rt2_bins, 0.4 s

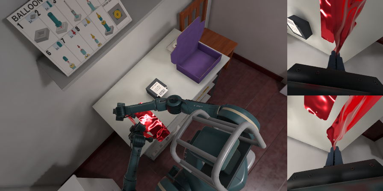R 644 103 150, 48 2 -88, -56 78 -29, 2. L 486 94 152, 61 -27 -75, 4 95 -31, 2. Base. Camera 69 138 1247, 43 -19 -88, -70 -68 -20

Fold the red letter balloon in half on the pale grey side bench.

0 123 131 125 79 136 217 242 128 128 128 128 128 128 255 128 128 128
